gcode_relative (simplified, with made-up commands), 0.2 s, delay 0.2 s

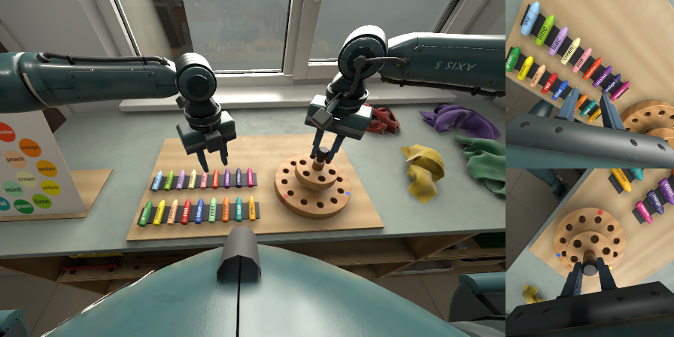R 423 -187 157, 0 0 -100, 51 86 1, 27. L 433 74 121, 0 -1 -100, 43 -90 0, 39. Base. Head -3 49. Camera 107 -4 467, 66 -3 -75, -5 -100 0

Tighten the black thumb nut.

T1 G91 G1 X0.2 Y0.4 Z-0.3 A-0.3 B0.6 C-24.7 S18.9
